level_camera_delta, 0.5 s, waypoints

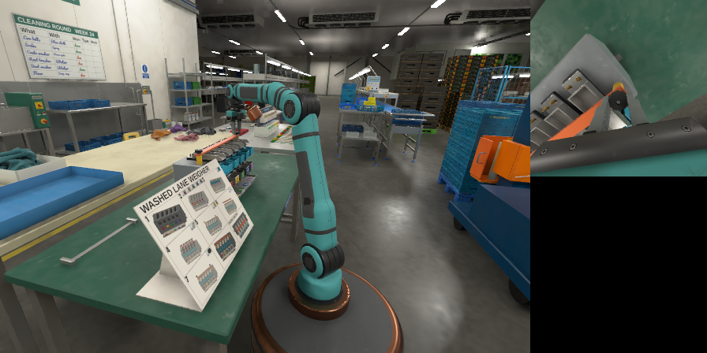R -160 266 1468, 0 100 1, 66 -1 75, 29. Base. Camera 531, 1 34 94, 100 -2 0

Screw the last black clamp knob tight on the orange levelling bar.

R500498500499502501510 B500500500
